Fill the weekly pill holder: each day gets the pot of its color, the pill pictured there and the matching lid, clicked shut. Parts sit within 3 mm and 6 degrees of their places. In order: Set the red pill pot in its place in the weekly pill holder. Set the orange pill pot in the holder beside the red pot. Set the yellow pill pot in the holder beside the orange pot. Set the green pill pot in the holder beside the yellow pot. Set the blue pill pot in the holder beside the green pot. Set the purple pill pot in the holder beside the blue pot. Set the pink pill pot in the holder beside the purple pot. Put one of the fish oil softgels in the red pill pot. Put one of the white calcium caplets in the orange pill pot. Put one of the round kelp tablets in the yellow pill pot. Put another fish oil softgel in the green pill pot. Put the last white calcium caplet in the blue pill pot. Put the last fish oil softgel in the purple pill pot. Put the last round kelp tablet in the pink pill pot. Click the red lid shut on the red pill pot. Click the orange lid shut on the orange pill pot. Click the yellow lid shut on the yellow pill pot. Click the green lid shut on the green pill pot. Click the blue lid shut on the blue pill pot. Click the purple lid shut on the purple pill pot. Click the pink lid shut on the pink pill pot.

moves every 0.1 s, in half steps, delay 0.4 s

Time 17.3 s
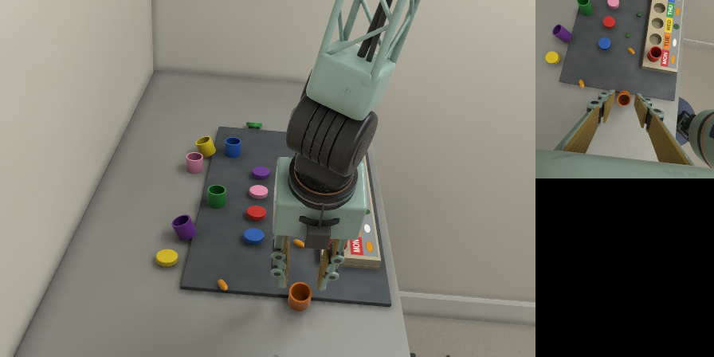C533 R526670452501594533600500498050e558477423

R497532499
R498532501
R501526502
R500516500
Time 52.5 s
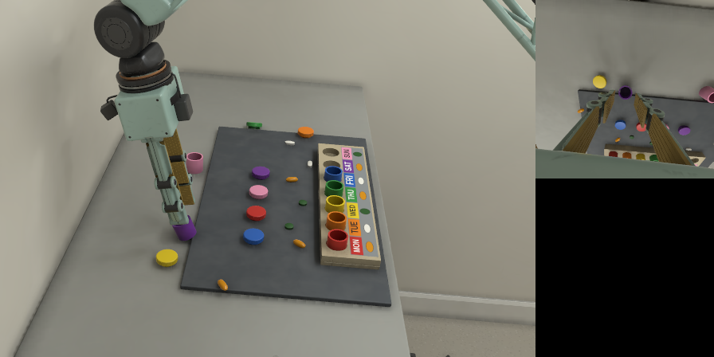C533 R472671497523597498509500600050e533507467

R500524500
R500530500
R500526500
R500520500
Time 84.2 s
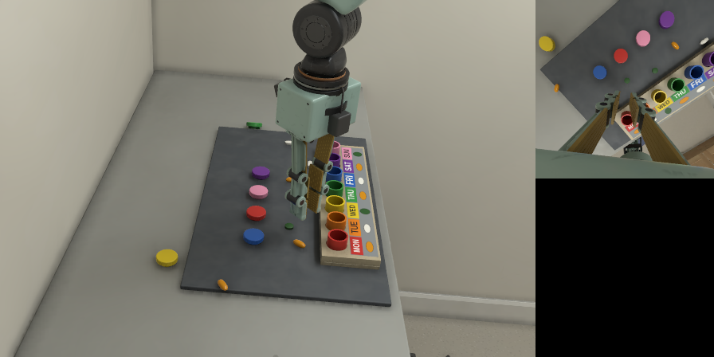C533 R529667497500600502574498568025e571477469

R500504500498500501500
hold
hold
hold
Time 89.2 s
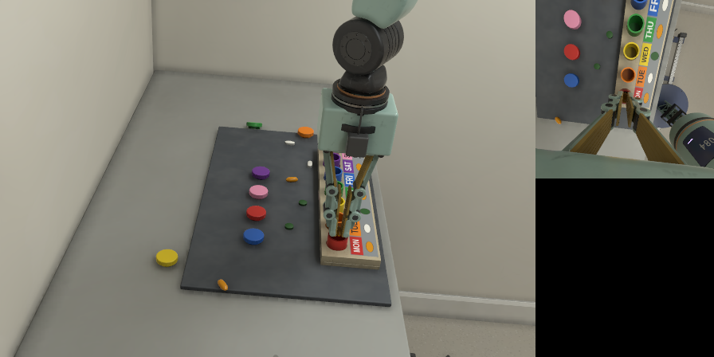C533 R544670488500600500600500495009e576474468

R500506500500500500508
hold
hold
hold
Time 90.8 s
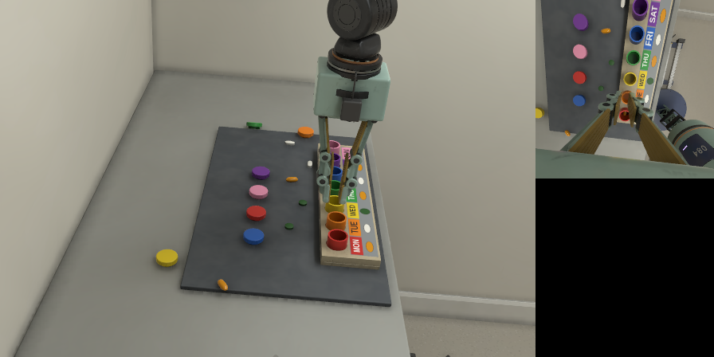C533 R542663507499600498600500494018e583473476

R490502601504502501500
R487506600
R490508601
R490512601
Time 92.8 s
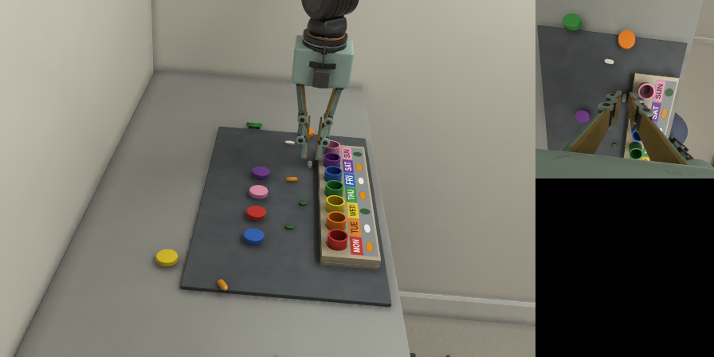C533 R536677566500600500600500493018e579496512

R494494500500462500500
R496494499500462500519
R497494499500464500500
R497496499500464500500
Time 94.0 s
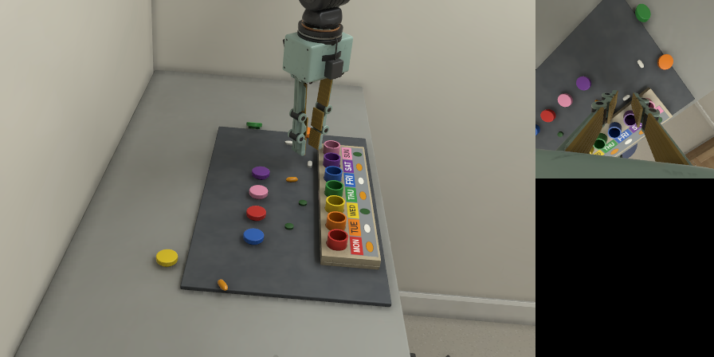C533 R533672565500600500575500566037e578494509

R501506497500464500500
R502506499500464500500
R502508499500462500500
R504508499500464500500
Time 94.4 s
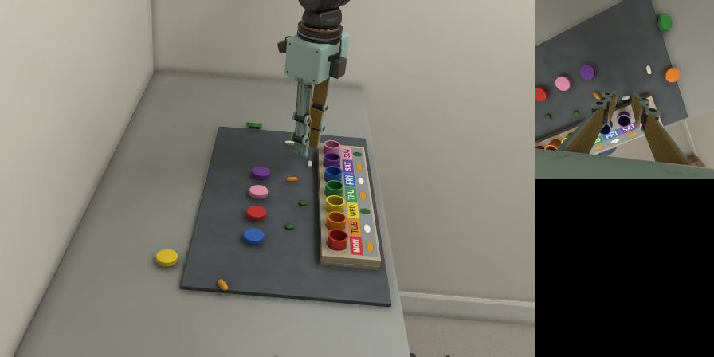C533 R533673565500600500554500584037e578494509

R504512499500468500500
R506512498500474500500
R504510499500484500500
hold
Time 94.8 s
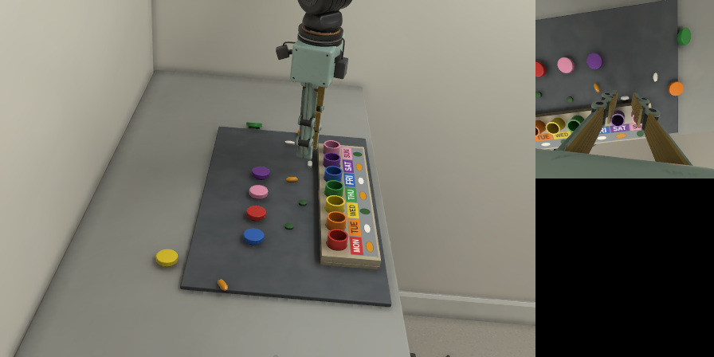C533 R534674564500600500528500596037e578495510

hold
hold
R502508499500498500500
R504516501500496500500
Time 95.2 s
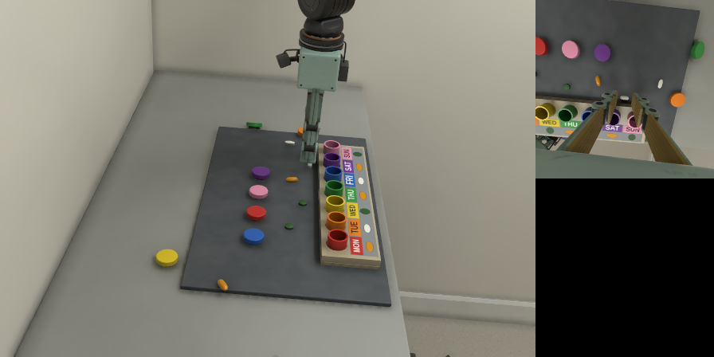C533 R535676564500600500508500600037e578496511

R504520501
R502520499
R500518500
R500514500
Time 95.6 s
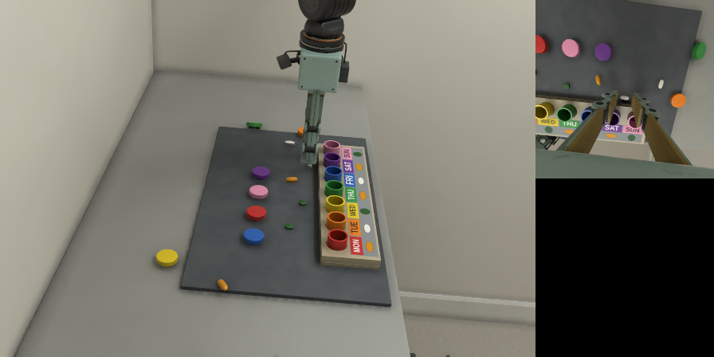C533 R535678564500600500507500600037e577496511

hold
hold
hold
R500500500500500500483
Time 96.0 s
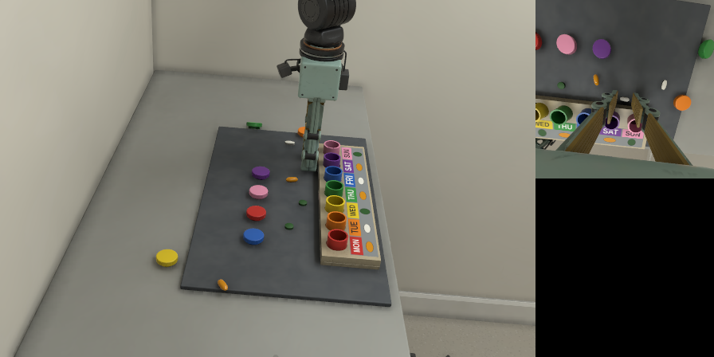C533 R535682564500600500507500600037e576498513

hold
hold
hold
hold
hold
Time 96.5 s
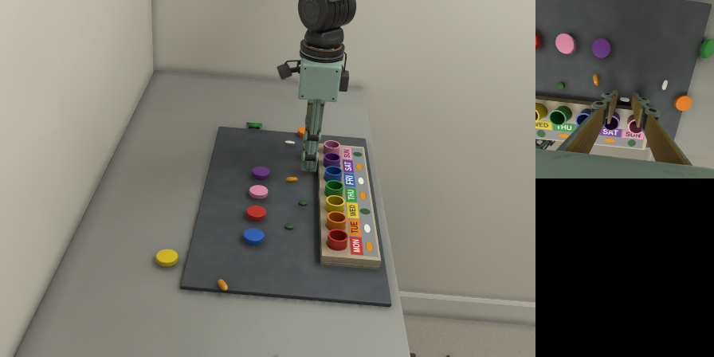C533 R535682564500600500507500600035e576499514

R500492500500500500496
R500474500
R501450497
R501428491
R504430469
R509450435
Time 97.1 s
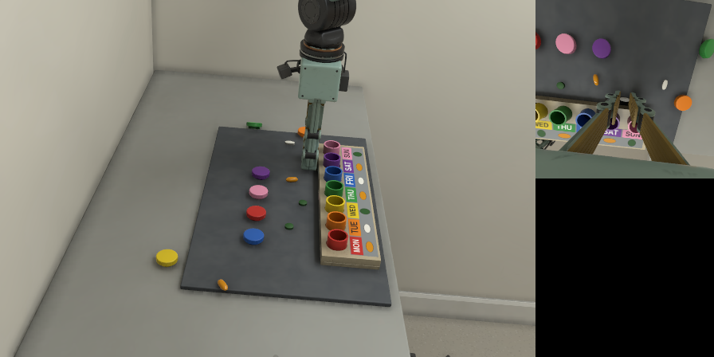C533 R535682564500600500507500600022e576498513

R511472413
R513484406497498499500
R513490406
R515496405
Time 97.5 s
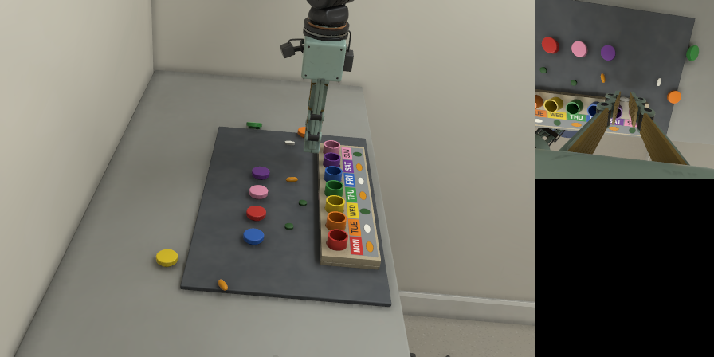C533 R536668561500600500507500600022e581490506

R515498405
R514502404
R512504404
R513506406
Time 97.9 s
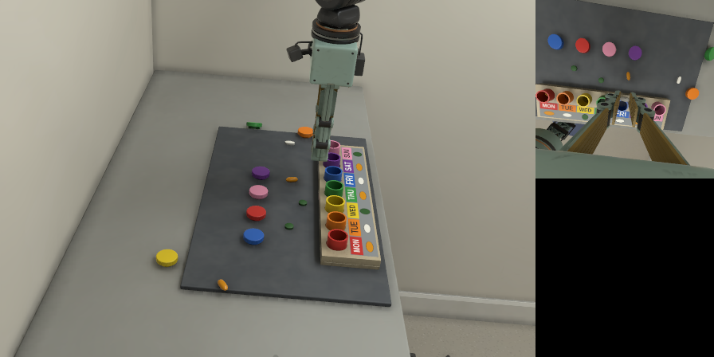C533 R538664542500600502506498600022e583481493

R514512408496498499500
R513518412
R509524431
R505524462
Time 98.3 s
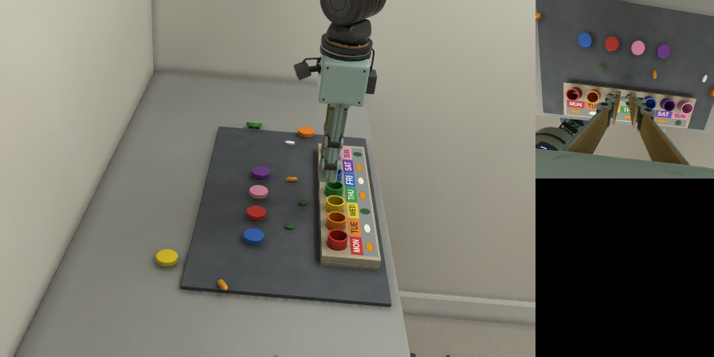C533 R541664521500600501506499600022e583476482

R502522487
R501516497
R500508500
hold
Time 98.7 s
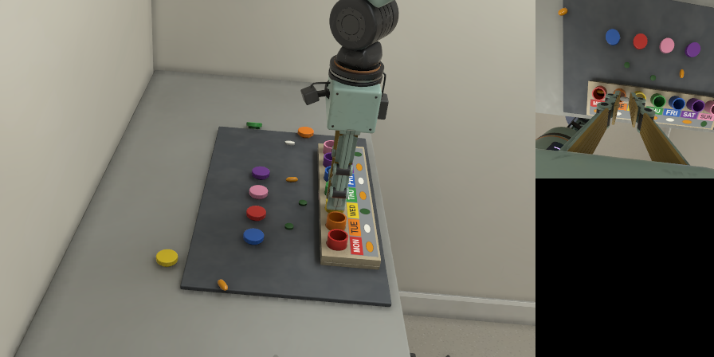C533 R544667503500600501505499600022e581474474

hold
R500504500
R500508500500500500510
R500506500500500500507
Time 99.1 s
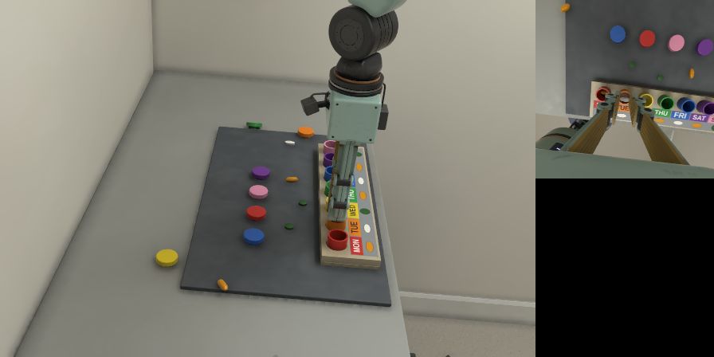C533 R544670502500600499505501600022e578476476

hold
hold
R498498501
R496486506
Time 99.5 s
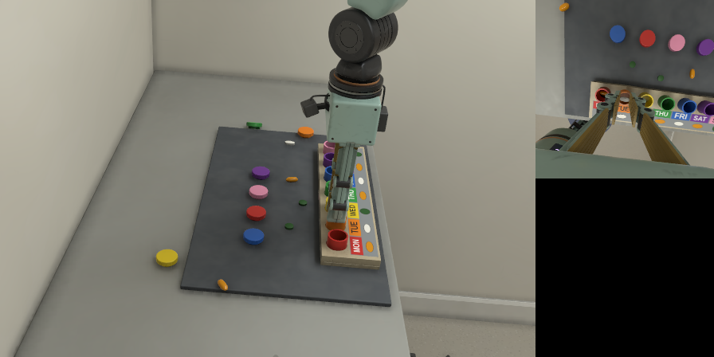C533 R544672502500600499505501600022e578476477

R491476516
R478478540
R465490562
R458504572
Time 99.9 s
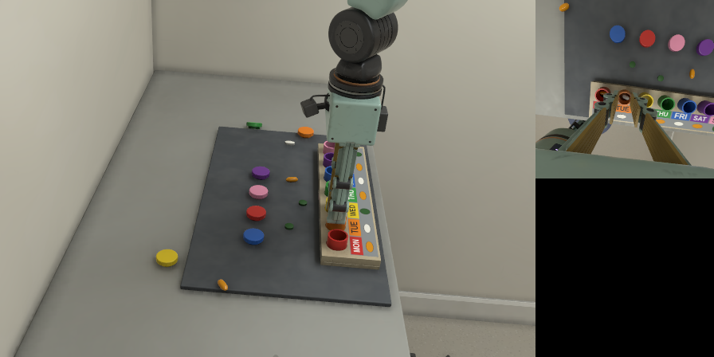C533 R544671502500600500505500600030e578476477

R458514572
R461528569
R467536561
R479536535
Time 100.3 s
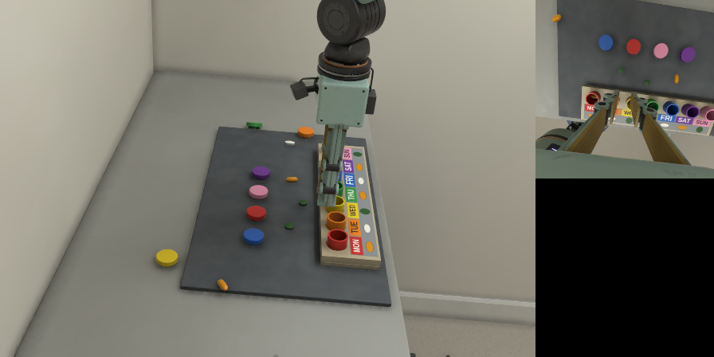C533 R538667511500600499505501600030e579476478

R491530512
R500518500
R502510499
R502504499
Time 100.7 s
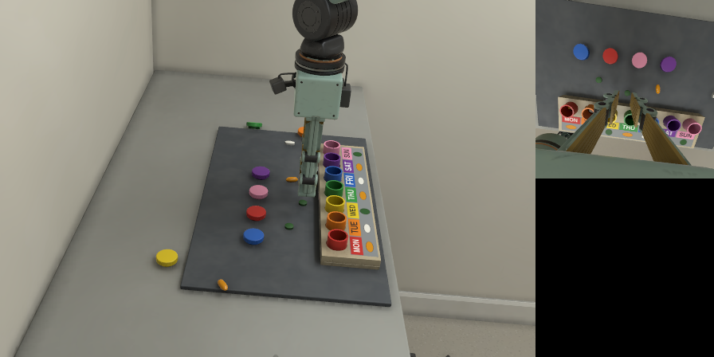C533 R531672524501600498505502600030e573484489

hold
hold
R500500500
hold
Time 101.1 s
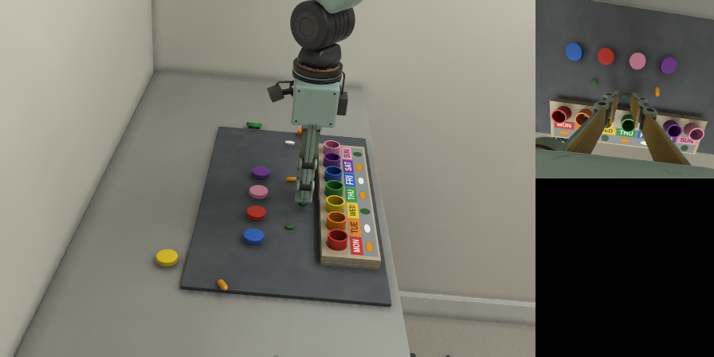C533 R530677526500600499505501600030e571487491

R500506500
R500512500
R500516500
R500516500
R500514500
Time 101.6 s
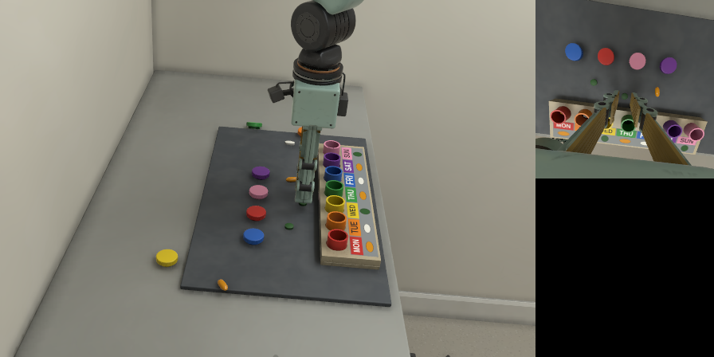C533 R530677526500600500505500600030e570487491

R500514500
hold
hold
hold
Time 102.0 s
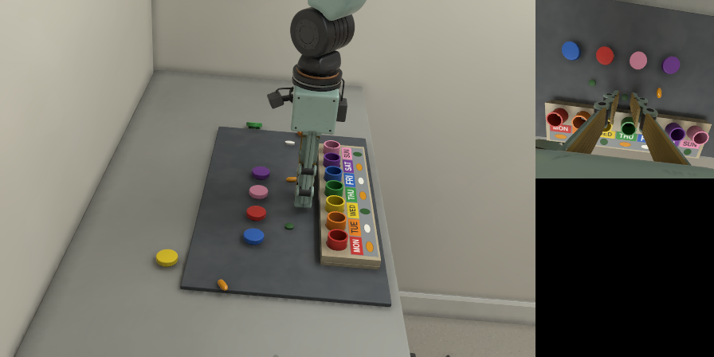C533 R530680526500600499505501600030e569489492

R500500500500500500484
hold
hold
hold
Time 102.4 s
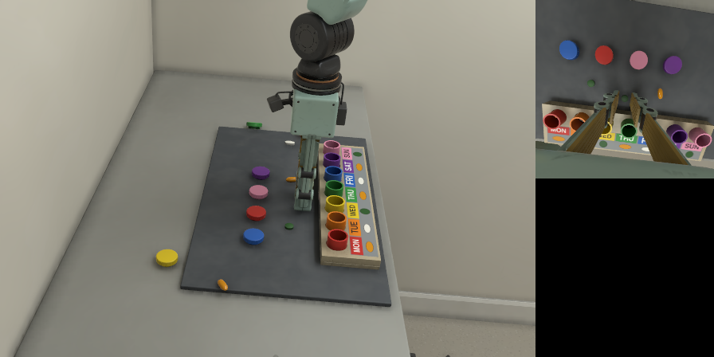C533 R530682526500600500505500600030e568490493

hold
hold
R500490500500500500496
R500474500
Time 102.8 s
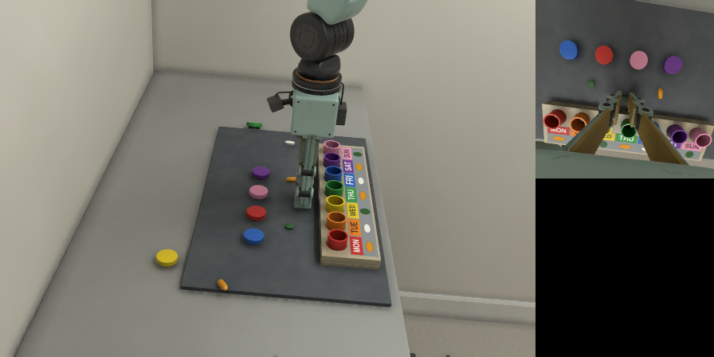C533 R530682526500600499505501600016e568490493

R500460500
R500458500
R505460496500506500500
R512464491500518500500
R522472486500528500500
R529482481499534498500
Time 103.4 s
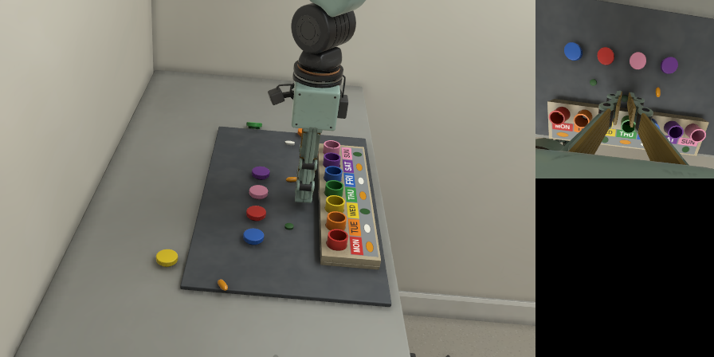C533 R530677526500600500505500600016e571487491

R534490477499538498500
R535494474497538499500
R535498474497538499500
R534500477499538498500
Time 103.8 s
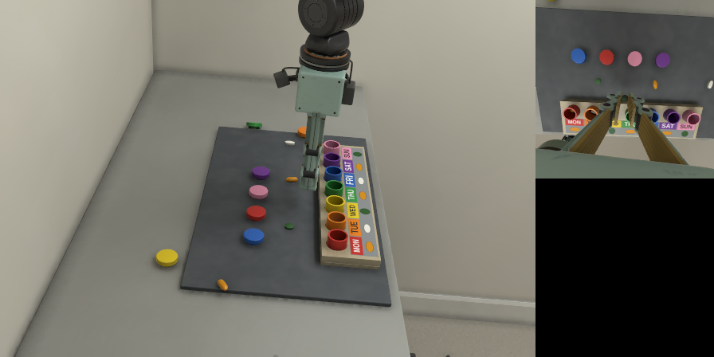C533 R533669524499600500517500599016e576481486

R531506480499534498500
R521512486499524498500
R510516492497514499500
R503512497
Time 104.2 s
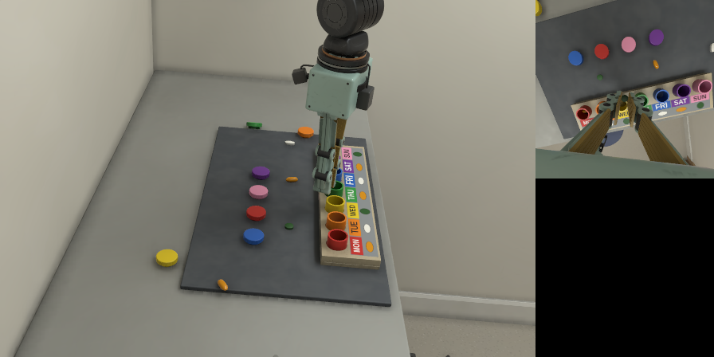C533 R539668519499600500541500591016e581478483

R502508499500502500500
R500502500
hold
hold
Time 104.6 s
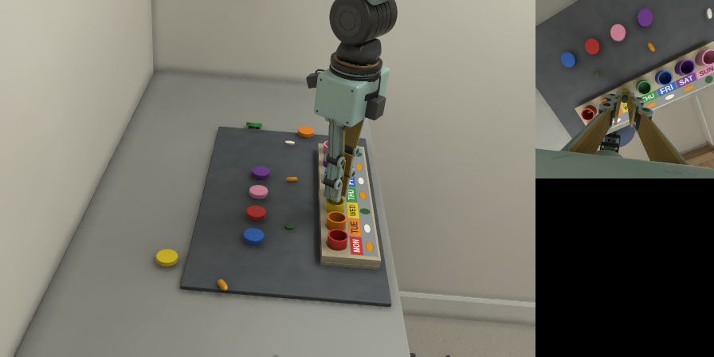C533 R545670515500600500561500579016e581477483

hold
R500504500
R500506500500500500510
R500504500500500500507
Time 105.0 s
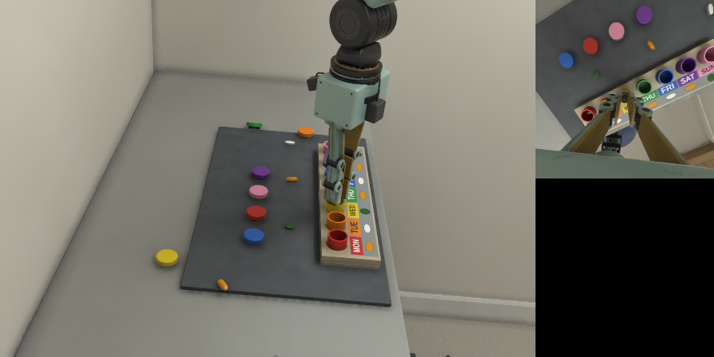C533 R545671515500600500562500579016e581478484

hold
hold
R498498501500498500500
R498486505500488500500
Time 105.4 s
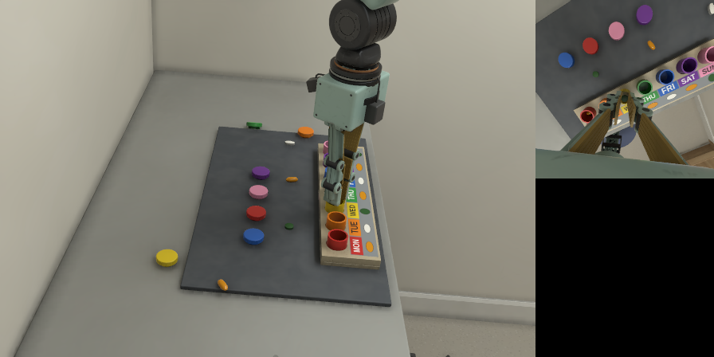C533 R545672515500600500562500579019e580478484

R492474513500476500500
R481474530500468500500
R470484547500464500503
R465496557500462500500
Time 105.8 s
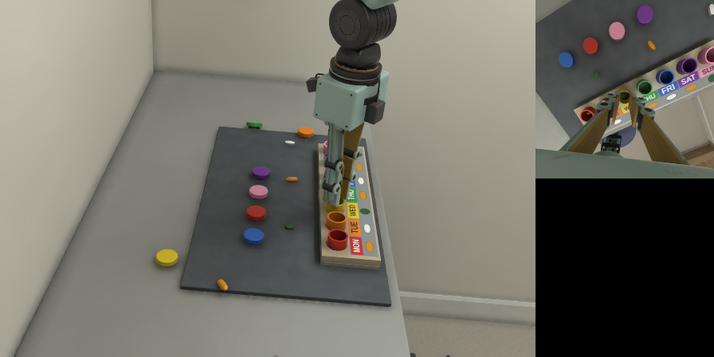C533 R545671516500600500560500580023e580478484

R463500558500462500500
R463504558502464499500
R465508555503464501500
R465512555503462501500
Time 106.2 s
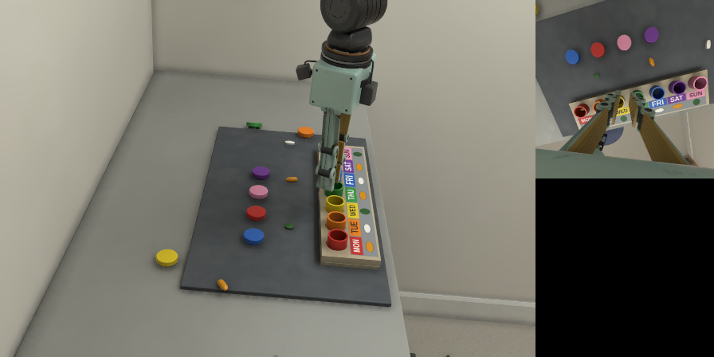C533 R541667521500600500542500591023e582477484

R465516555503462501500
R468524552503462501500
R472532546503466501500
R481532530503474503500
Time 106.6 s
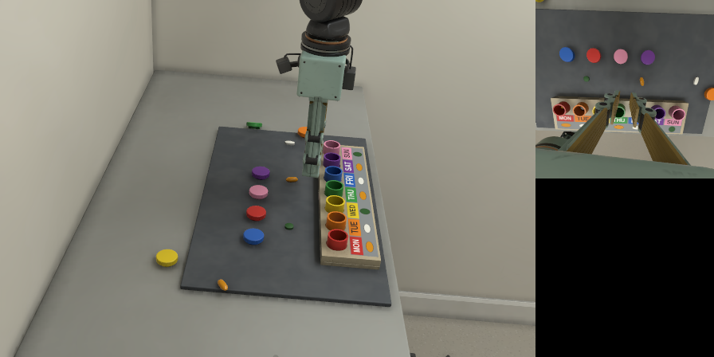C533 R533667535500600499512501599026e578483491

R493528511503482503500
R501516502503490503500
R500510500
hold
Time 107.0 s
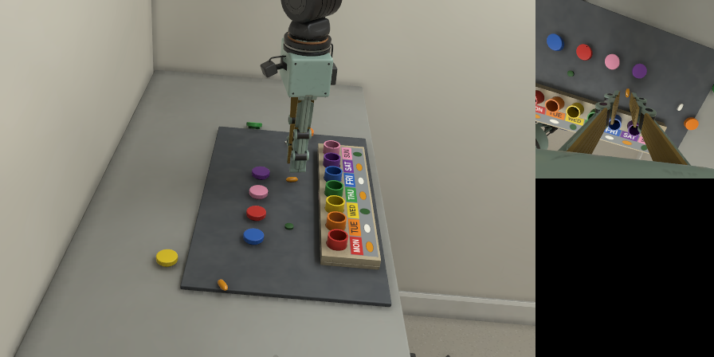C533 R527672545501600499487501599026e573490499

hold
R500500500500500500500
R500502500
hold
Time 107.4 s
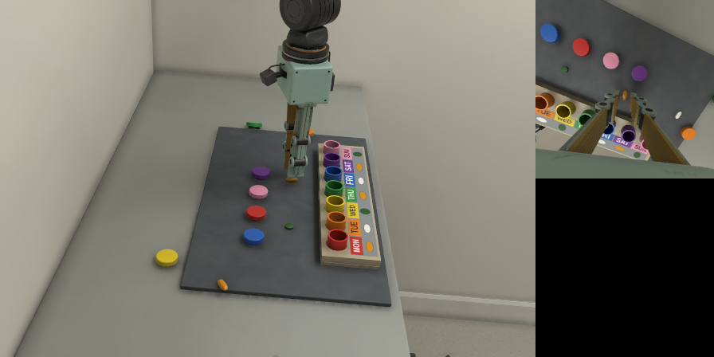C533 R526676547500600500478500598026e571493501

R500508500500502500500
R500514500500504500500
R500518500
R500516500
R500514500
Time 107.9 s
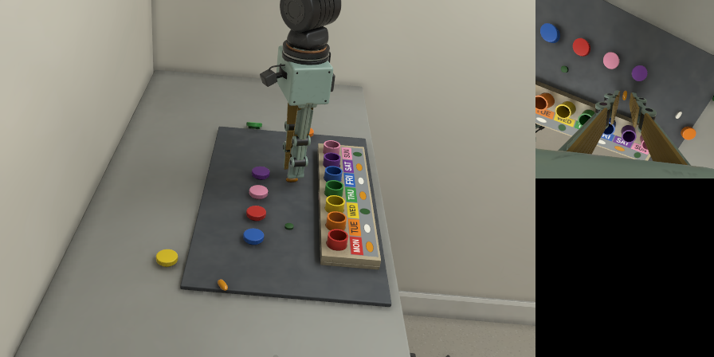C533 R526677547500600500478500598026e571493501

R500512500
R499508498
hold
R500500500
